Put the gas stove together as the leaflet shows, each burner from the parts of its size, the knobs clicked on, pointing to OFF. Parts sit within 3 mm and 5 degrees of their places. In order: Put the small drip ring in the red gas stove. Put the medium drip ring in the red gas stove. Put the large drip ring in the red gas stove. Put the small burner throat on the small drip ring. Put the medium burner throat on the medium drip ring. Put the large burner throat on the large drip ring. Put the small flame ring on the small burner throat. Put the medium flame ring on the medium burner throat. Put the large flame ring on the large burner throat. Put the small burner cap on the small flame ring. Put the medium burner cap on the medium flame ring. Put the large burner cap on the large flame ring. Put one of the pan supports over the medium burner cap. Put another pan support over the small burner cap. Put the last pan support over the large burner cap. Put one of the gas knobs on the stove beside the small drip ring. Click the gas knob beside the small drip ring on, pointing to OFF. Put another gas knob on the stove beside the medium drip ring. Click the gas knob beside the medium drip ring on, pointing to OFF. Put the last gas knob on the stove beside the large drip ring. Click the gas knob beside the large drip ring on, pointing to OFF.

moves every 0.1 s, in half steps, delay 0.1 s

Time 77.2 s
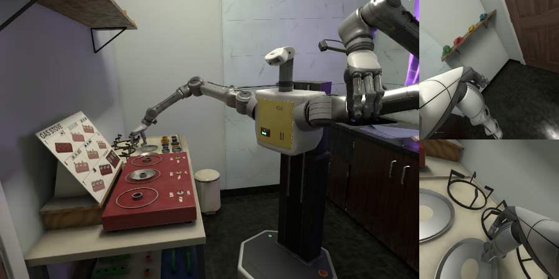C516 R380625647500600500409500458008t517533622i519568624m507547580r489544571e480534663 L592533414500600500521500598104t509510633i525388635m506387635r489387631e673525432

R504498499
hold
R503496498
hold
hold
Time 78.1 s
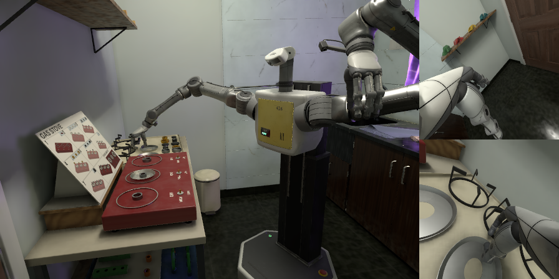C516 R381630647500600500409500458008t517533622i519568624m507547580r489544571e478535661 L592533414500600500521500598104t509510633i525388635m506387635r489387631e673525432

R503516500
hold
Rt500500501
hold
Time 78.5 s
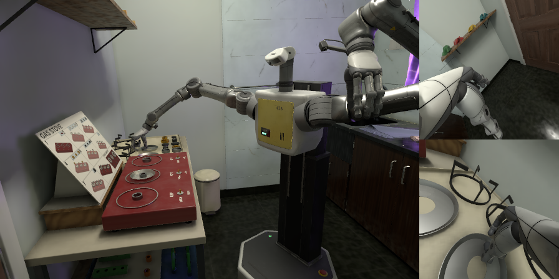C516 R381632647499600500409500458008t517534622i519568624m507547580r489544571e477537661 L592533414500600500521500598104t509510633i525388635m506387635r489387631e673525432

Ri500498500
Rt500504501i500495500
hold
Ri501495500
Rt501504500i501495500
Rt501504500i501495500
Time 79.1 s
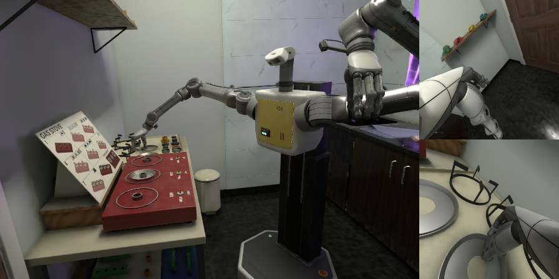C516 R381632647499600500409500458001t517537622i519563624m507547580r489544571e477536661 L592533414500600500521500598104t509510633i525388635m506387635r489387631e673525432

Rt501504500i500495500
Rt500500501i500495500
Rt500504499i501495497m500500499r500500499
Rt501509496i502490494m500500496r500500497
Rt501514494i503487491
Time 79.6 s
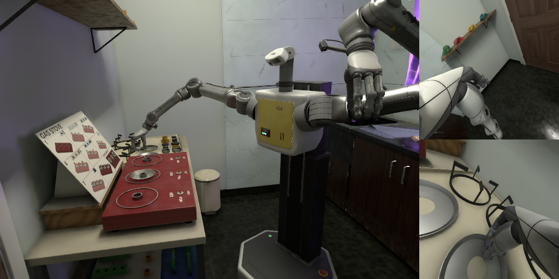C516 R381632647499600500409500458000t518539622i520558624m507547580r489544570e477537661 L592533414500600500521500598104t509510633i525388635m506387635r489387631e673525432

Rt501514495m500500496r500500497
Rt501514495m500500497r500500497
R503498500500500500500t501513496m500500497r500500497
Rt501512496m500500497r500500497
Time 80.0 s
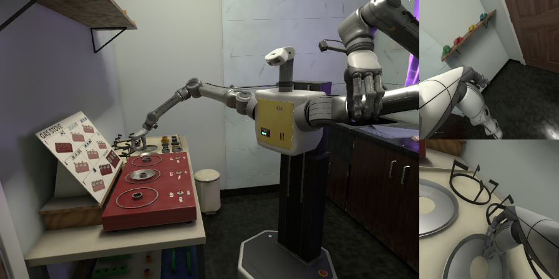C516 R381633647500600500409500458000t518541621i522558624m507547574r489544566e477536661 L592533414500600500521500598104t509510633i525388635m506387635r489387631e673525432

Rt501512496i500487492m500500497r500501497
R503496500t502516494i501483490m500500497r500501497
R503476500t503526487i504474481m500500497
R502450499t504531483i507470476m500501497r500501498
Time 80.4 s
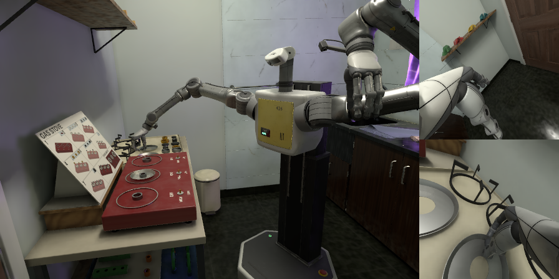C516 R381632647500600500409500458000t518541621i519558624m507547571r489545563e478536661 L592533414500600500521500598104t509510633i525388635m506387635r489387631e673525432

R502420499t504532482
R502406493t504532482i507471476r500501499
R509402471t504532482i506473478m500501499r500501499
R515410442498498501500t504532481
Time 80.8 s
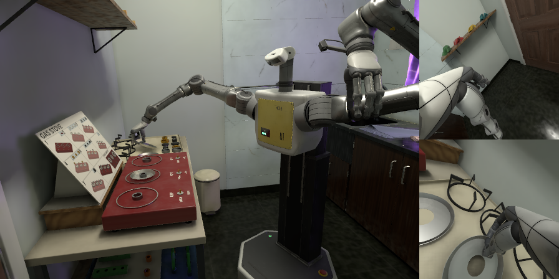C516 R381614645500600500409500458000t518543622i520555622m507548568r489546561e484530666 L592533414500600500521500598104t509510633i525388635m506387635r489387631e673525432

R522426415500496500500t504531481
R525442399500494500500t504531481
R527458391500492500500t504531481
R527468388499490498500t504531481
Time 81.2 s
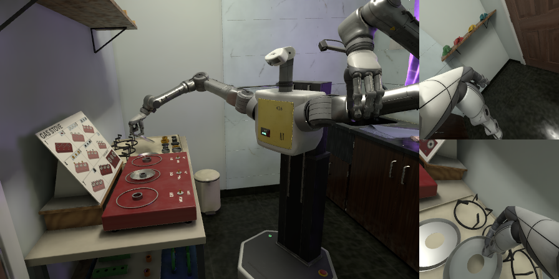C516 R385603629499600501411500455000t518543622i520555622m507549568r489546560e487527668 L592533414500600500521500598104t509510633i525388635m506387635r489387631e673525432

R529476387499490498500t504531480e484490482
R527478385500490500500t504531480e479486475
R527480385498490501500t504531480
R527484385499490498500t504531480
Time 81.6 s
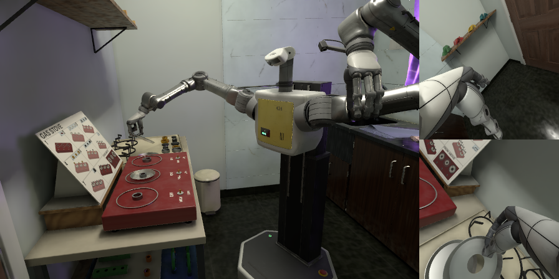C516 R390598605500600501414500449000t518543622i520555622m507549568r489546560e484525664 L592533414500600500521500598104t509510633i525388635m506387635r489387631e673525432

R529486387499490498500t504531480
R529486387500490500500t504531480
R529486387498490501500t504531480
R527484385498490501500t504531480
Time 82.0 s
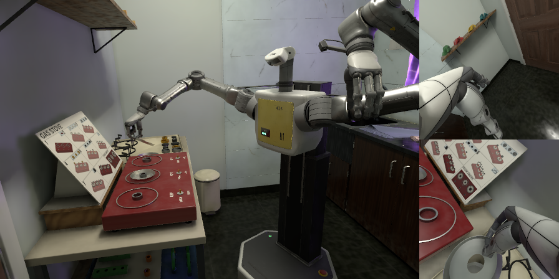C516 R395595582500600501417500444000t518543622i520556622m507549568r489546560e477524656 L592533414500600500521500598104t509510633i525388635m506387635r489387631e673525432

R527486385499490498500t504531480e460488442
R527486385499490498500t504531480i506473479e460486435
R529484387500490500500t504531480e462486431
R529486387500492500500t504531480
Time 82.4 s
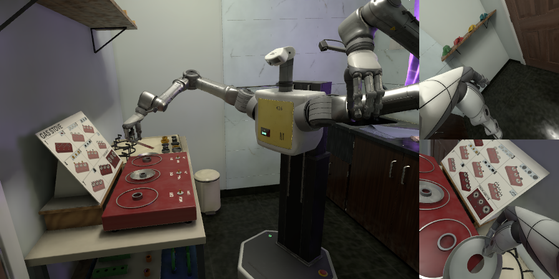C516 R401593558500600500422500438000t518543622i520556623m507549568r489546560e469522644 L592533414500600500521500598104t509510633i525388635m506387635r489387631e673525432

R529484387498492501500t504531480
R527484388498490501500t504531480
R527484388500490500500t504531480e470488415
R527484388500490500500t504531480
